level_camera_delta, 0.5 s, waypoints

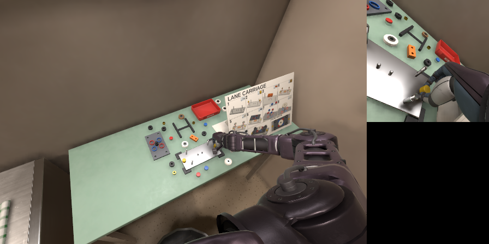R 162 726 426, 1 100 0, -28 0 96, 5, tips 13 28 104, 14 52 105, 6 38 52, -9 36 47, -18 35 43. Base. Camera 757, 0 78 62, 100 0 0

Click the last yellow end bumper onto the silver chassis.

R500506500500500500495t501512496i501488496m500500500r500500500l500500500 B500500500
